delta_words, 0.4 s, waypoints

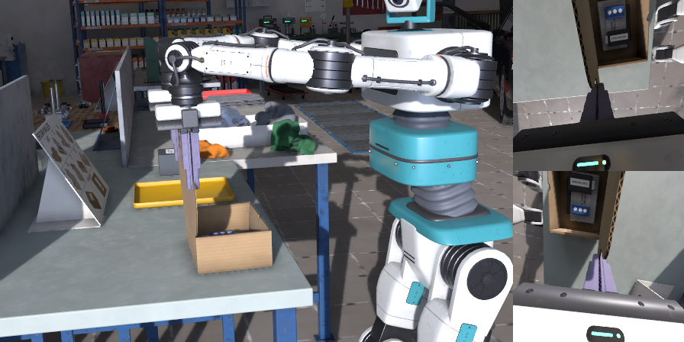R -203 344 1697, 1 100 1, -98 1 -20, 2. L -145 344 1408, 1 100 0, 98 -1 20, 2. Base. Camera 1355, -1 22 97, 100 4 0

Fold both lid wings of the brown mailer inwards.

R right 10 away 2 cw 14 close 2 L right 8 away 4 ccw 14 close 2 B501500500
